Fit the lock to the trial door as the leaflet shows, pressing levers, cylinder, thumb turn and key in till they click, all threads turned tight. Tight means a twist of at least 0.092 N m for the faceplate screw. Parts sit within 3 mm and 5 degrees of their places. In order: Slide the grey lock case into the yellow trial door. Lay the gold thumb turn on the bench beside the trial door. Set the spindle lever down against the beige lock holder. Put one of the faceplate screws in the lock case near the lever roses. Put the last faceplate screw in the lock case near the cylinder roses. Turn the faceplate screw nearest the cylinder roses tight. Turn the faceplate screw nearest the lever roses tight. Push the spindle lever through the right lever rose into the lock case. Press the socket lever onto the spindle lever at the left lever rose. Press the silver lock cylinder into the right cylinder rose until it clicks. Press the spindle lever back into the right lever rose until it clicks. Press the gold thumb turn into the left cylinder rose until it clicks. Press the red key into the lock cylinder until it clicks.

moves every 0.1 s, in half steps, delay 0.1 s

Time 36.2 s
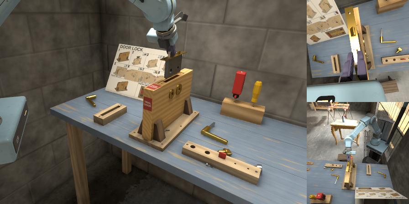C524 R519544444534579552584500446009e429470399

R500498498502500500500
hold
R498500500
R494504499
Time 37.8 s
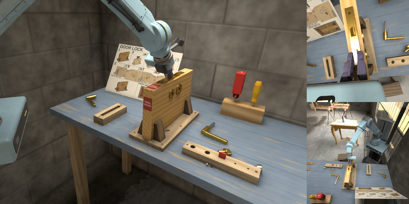C524 R518566443533579552584500446009e437477397

R500506498e505504495
R502504500e504504501
R505504505e505506503
R502504507e503504503
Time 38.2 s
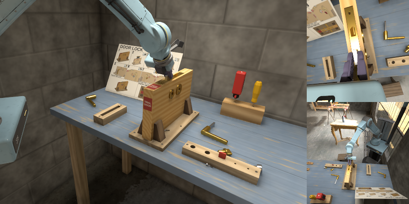C524 R518566443533579552584500446009e438478396

R499504504e502502500
R498504501e500500498
R496504499e501500496
Re500502498
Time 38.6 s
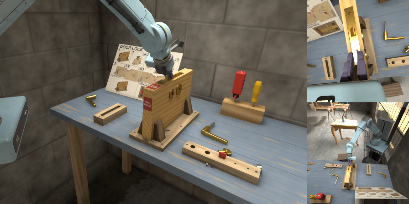C524 R518566444533579552584500446009e438478396

R498502500
hold
R500502500
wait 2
R500502502500500500510
R500500502
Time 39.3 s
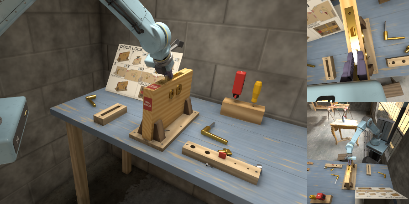C524 R518566444533578552584500446009e438478396

R500500502502500500500
R500496498
R497482489
R490464481
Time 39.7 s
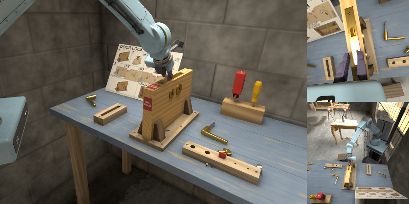C524 R518566443533578553584501446020e437477395

R485456478
R485462478
R491476485
hold
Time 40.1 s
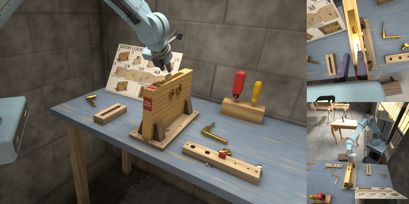C524 R516558439533578553584501446020e433472393

hold
hold
R532498477507502496500
R565500454513502491500
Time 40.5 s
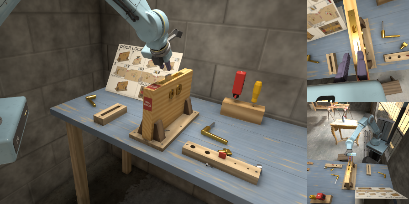C524 R515557439533578553584501446020e432471393

R581504440515502489500
R577504445515502489500
R575508446515502489500e547548442
R575514444515502489500
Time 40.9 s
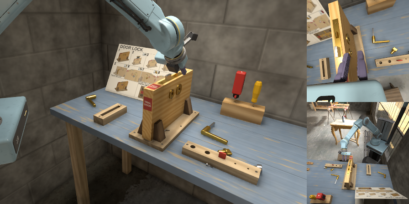C524 R532558426540569560583500444020e444482380

R575522444515502489500
R570528449515502489500
R568538449515502491500
R561542453513502491500
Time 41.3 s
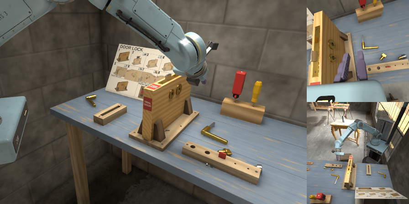C524 R546562416545560566582500443020e451492372

R537528474508502494500
R513510491
R500498500
hold
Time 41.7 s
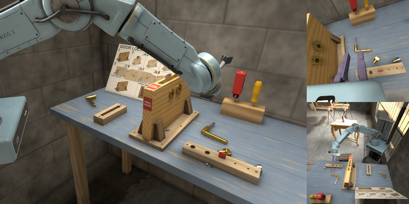C524 R555568409548554569582500443020e457503367

R504502501500502498504
R526516502498514493500
R549536502495526486506
R555548501491532485500
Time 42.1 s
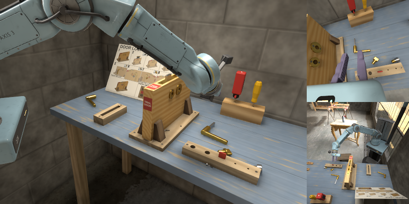C524 R557569409552553567579498439024e457504367

R549550492490534489504
R540550487489534495500
R533554481488534499505
R524560479485534502500
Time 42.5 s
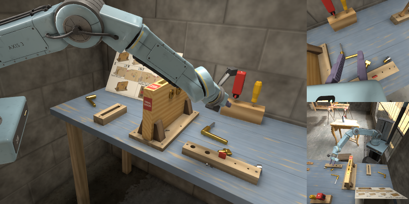C524 R567580408570552548562488423032e461513369

R514560477484532506500e513550474
R506560475485530509500e512548478
R498562473486530513500e509534506
R491560479486528515500
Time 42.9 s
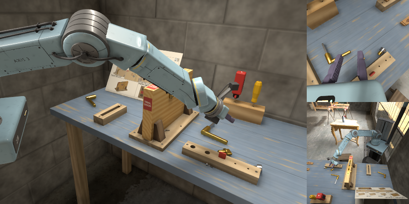C524 R571593403577559524543481412037e464522367

R484560480486524517500
R479560478485522519500
R474556481487520519500
R482534491491512512500
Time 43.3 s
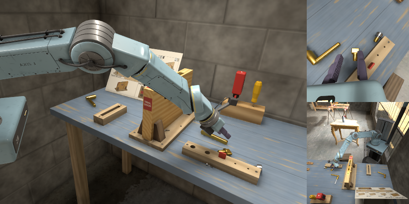C524 R568606398571570503528476407037e465527372

R493512496497504505500
hold
hold
R507516498
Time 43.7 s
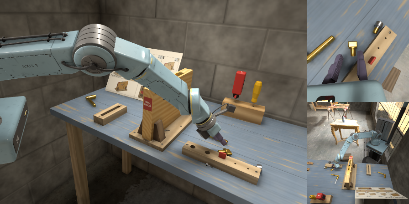C524 R565610397567574497525474407037e466529373

R511532497500500502500
R513542497
R513538499
R511530499
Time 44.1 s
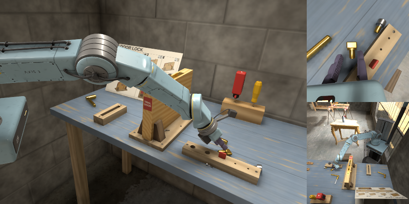C524 R567616396566575497525474407037e467536374

R508522500
R503512503
R501506506
hold
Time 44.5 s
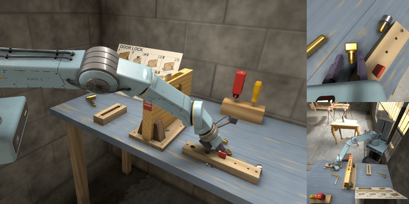C524 R569621397566575497525474407037e467542375

hold
R500500498500500500463
hold
hold
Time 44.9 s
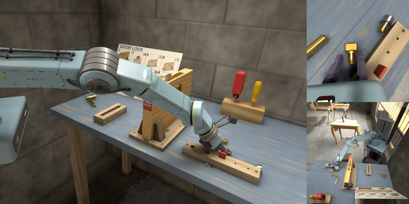C524 R569621397566575497525474407036e467542375

hold
R500500500
hold
hold
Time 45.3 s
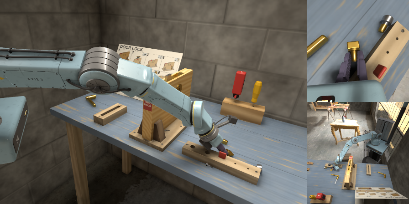C524 R569621397566575497525474407016e467542375

hold
R500460500
R500428500
R498440500
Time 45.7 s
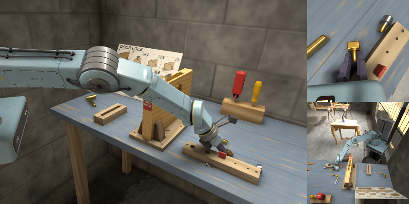C524 R569616397567574497525474407016e467536374

R498484501
hold
hold
R484458498
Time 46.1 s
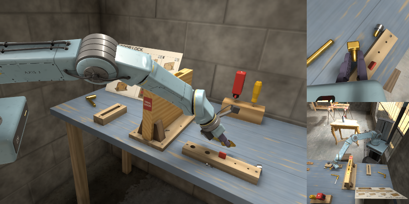C524 R569611397566575497525474407016e466534373

R467418498
R454394501
R451408507
R446410509500498500500e463402485
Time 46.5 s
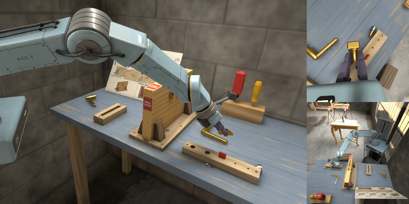C524 R562595397567574497525474407016e461512371

R439410512500494500500e457404483
R435414515500488502500
R433422523500480502500
R425426527500476500500
